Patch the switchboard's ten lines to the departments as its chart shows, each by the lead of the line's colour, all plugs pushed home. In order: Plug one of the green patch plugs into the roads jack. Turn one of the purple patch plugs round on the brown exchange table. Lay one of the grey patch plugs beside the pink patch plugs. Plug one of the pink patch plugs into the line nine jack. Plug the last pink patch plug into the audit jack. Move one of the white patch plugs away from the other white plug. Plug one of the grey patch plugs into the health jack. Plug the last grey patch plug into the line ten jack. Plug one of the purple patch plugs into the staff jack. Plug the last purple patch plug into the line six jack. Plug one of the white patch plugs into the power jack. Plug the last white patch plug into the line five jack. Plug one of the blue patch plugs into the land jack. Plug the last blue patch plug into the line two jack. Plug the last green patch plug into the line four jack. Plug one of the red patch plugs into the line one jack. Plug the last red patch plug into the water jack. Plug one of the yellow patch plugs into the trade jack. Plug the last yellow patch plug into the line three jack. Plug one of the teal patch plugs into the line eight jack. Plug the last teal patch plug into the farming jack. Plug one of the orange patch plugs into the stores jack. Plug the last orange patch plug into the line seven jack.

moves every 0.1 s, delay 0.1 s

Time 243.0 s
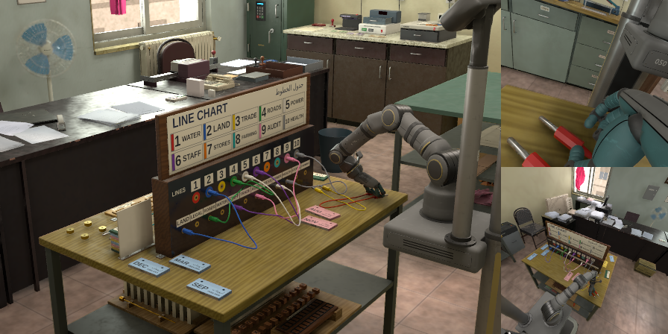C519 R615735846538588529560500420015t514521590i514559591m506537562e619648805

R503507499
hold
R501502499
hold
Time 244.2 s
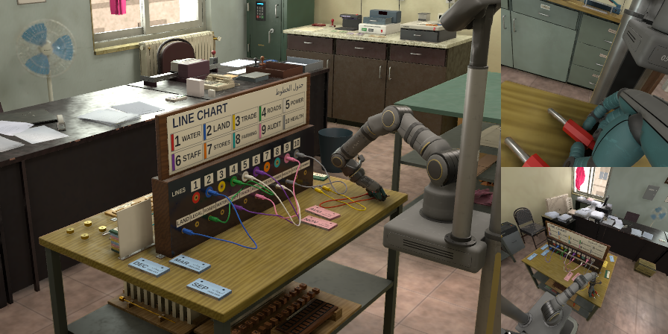C519 R616737846538588529561500420008t515524590i515554591m506537562e619648805

Rt500502500i501495500
Rt500503499i501496498
Rt502514493i503487491m500500498
Rt503523485i505479483m500500497
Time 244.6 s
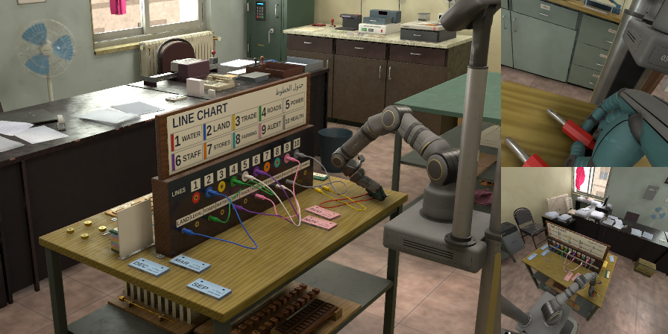C519 R616737846538588529561500420006t514525590i515550591m506537562e619648805

Rt504526483i506478482
R500497501500499500500i506478483m500500497
R501492502500498500500t504525485i505477483
R501485504501495499500i506477482m500500497
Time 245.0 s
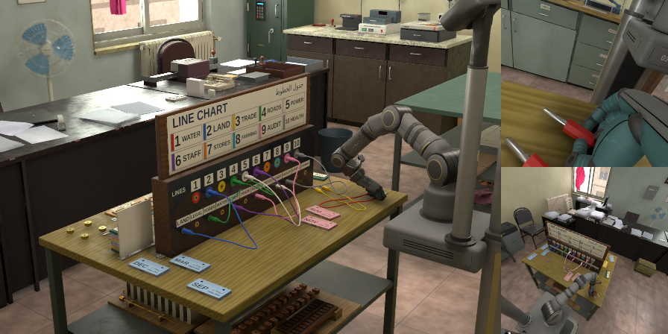C519 R616737846538588529561500421002t515528588i515549590m506537558e620648805

R502479506501493499500t504524484
R501471509501489498500
R502465512501487498500m500500498
R501460514502483498500
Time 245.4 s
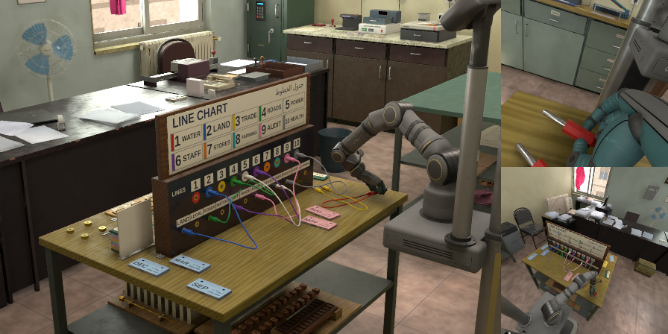C519 R616729848536587533569500427002t514529589i515549591m506537556e621641802

R501457516503481499500
R500455518503479499500i506477480m500501498
R500454518502478498500
R500454519502478498500
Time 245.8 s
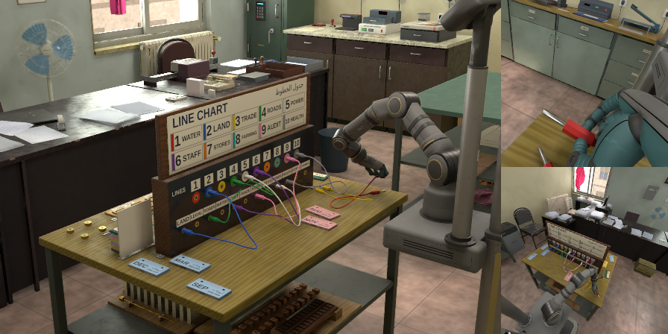C519 R616713854528585544584501445002t514529589i515549591m506537554e624631796

R500454518503478498500
R500453517504478499500
R499452516504478499500
R498450514505478500500
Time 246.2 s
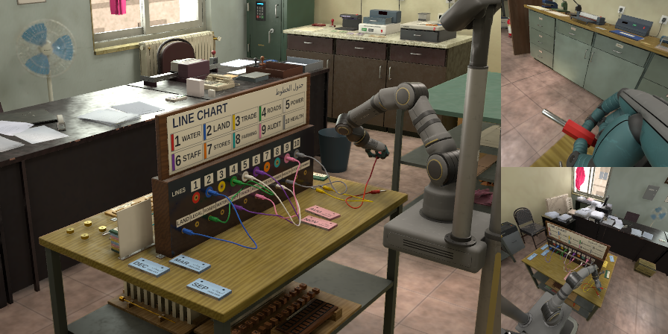C519 R616697861516583553596501470002t514529589i515549591m506538553e629622788

R498449513506478500500
R498448511507478500500
R497448510507478500500
R497448510507478501500
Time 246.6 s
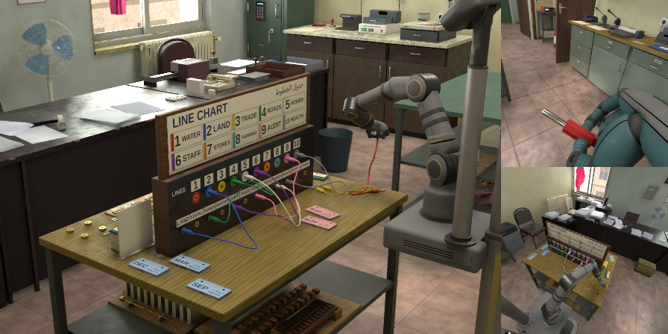C519 R614678866500579561600502498002t514529589i515549591m506538553e635614778

R497447510507479501500
R497447511507479501500
R497447510507479501500
R496447509507480501500
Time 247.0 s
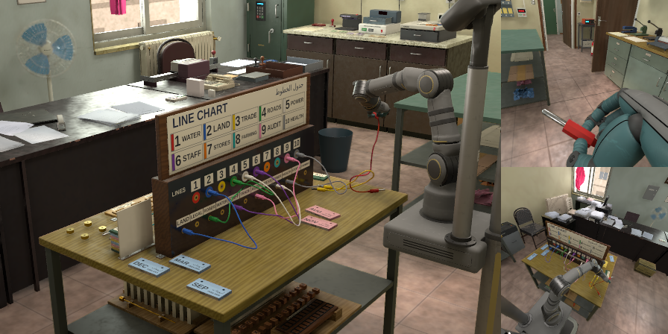C519 R612659870482574565597502524002t514529589i515549591m506538553e641610767

R495446507507482502500
R494444504507484502500
R492443502507486503500
R491442499507488503500
